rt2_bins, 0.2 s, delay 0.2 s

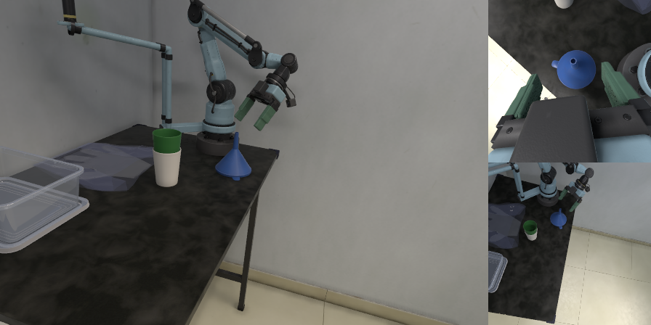R 197 3 162, 5 -61 -79, -100 -9 0, 94. Camera 973 -476 402, -79 48 -38, 49 87 10

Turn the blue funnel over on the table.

0 128 127 127 128 128 128 0
